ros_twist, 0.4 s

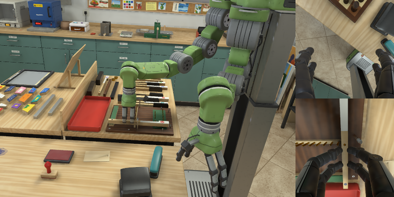R 522 134 50, -1 0 -100, -2 100 0, 7, tips 18 -11 146, 18 12 146, -18 12 146, -18 -11 146. L 264 587 173, 0 0 -100, 60 -80 0, 126, tips 18 74 147, 18 -74 147, -18 -74 147, -18 74 147. Base. Camera 431 1143 677, 0 -90 -45, -100 -3 6

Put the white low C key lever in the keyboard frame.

right_twist: {linear: {x: -0.002, y: -0.001, z: -0.002}, angular: {x: 0.00, y: 0.00, z: 0.00}}
right_gripper: {position: 0.008}
right_thumb: {thumb_x: 0.000, thumb_y: -0.044, thumb_z: 0.021}
right_index: {index_x: 0.000, index_y: 0.065, index_z: 0.032}
right_middle: {middle_x: 0.000, middle_y: 0.062, middle_z: 0.031}
right_ring: {ring_x: 0.000, ring_y: -0.060, ring_z: 0.028}
left_twist: {linear: {x: 0.000, y: 0.000, z: 0.000}, angular: {x: 0.00, y: 0.00, z: 0.00}}
left_gripper: {position: 0.126}
left_thumb: {thumb_x: 0.000, thumb_y: 0.000, thumb_z: 0.000}
left_index: {index_x: 0.000, index_y: 0.000, index_z: 0.000}
left_middle: {middle_x: 0.000, middle_y: 0.000, middle_z: 0.000}
left_ring: {ring_x: 0.000, ring_y: 0.000, ring_z: 0.000}
cmd_vel: {linear: {x: 0.000, y: 0.000}, angular: {z: 0.000}}
